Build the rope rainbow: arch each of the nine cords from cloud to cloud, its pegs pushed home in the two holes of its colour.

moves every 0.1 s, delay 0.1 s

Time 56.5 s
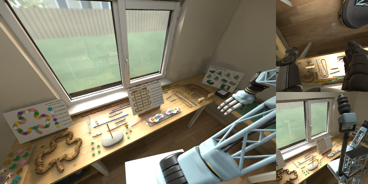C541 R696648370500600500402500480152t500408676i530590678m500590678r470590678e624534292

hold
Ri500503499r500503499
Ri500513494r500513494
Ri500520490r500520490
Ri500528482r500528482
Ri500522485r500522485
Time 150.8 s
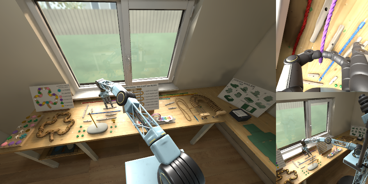C541 R409713447507599490554488417000t500487657i530606671m500509660r470595676e485624373

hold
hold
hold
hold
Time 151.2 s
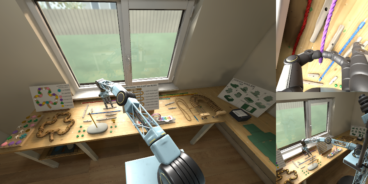C541 R409713447507599490554488417000t500487657i530606671m500509660r470595676e485624373

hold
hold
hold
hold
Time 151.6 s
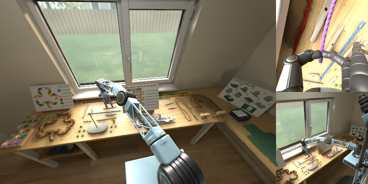C541 R409713447507599490554488417000t500487657i530606671m500509660r470595676e485624373

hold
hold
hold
R498492498502502499500
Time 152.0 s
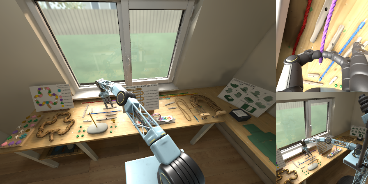C541 R409713447507599490554488417000t500487657i530606671m500509660r470595676e485624373

R495483496505504497500
R490468492507509496500
R487458489508515495500
R484448487508520495500
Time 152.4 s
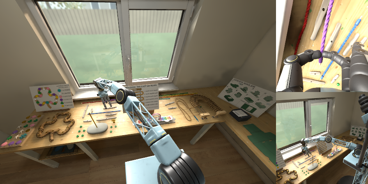C541 R407707445509599496548492413000t500487657i530606671m500509660r470595676e484616371

R482443484507524496500
R482443482505526496500
R486446481504527495500
R491450479503527494500
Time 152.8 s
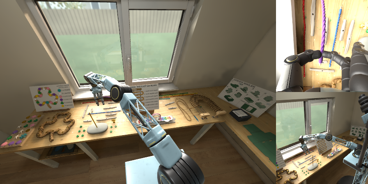C541 R400684439515599502516499401000t500487657i530606671m500509660r470595676e478603364

R499454477502526493500m500474482
R511463476500523490500
R522473474499518487500e499489496
R534485475497511484500e510480500
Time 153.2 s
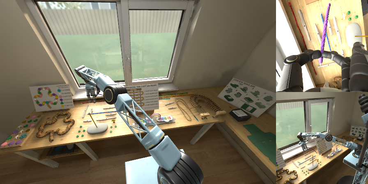C541 R399664430525597498478504403000t500486658i530606671m500509660r470595676e472599357

R544495476496505483500e516474502
R548506478495499483500
R551513480495495484500
R555516481495492484500
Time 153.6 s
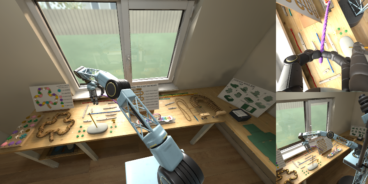C541 R416661419545589492470507405000t500486658i530606671m500509660r470595676e478587358

R558518481495490483500
R561521481496488482500
R561523481497487482500
R563523480497486482500t500517489e514482497
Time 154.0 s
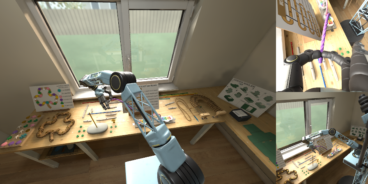C541 R441668412566575496485508401000t500486658i530606671m500509660r470595676e487574357

R563523481498486483500
R563524481499485483500
R563523480499485483500
R563523480500485483500
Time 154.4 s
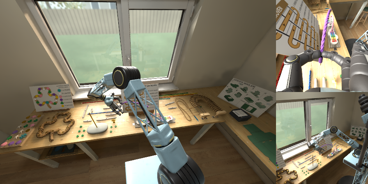C541 R468677404582556511508508401000t500486659i530606671m500509660r470595676e492566355

R564523481501485484500e501497498
R564523480502485484500e499502501
R564523480503485485500
R563524481503485485500
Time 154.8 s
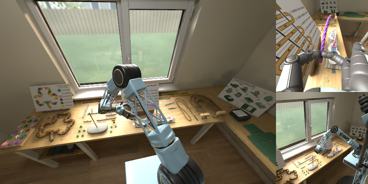C541 R495686397588535531531506405000t500486659i530606671m500508660r470595676e492564354

R562524482503486485500
R557524484503487487500e486529511
R550523487503488489500m500474481e486534513
R540521490503490491500e486535512
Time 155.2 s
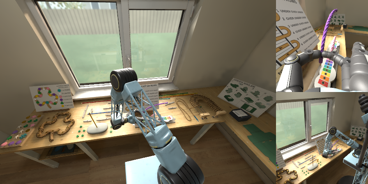C541 R521696391585515551551504414000t500487658i530606671m500509661r470595676e487572356

R529518493502492492500e489533511
R519513496500494495500e494525508
R511509498500497497500e495516505
R505505499
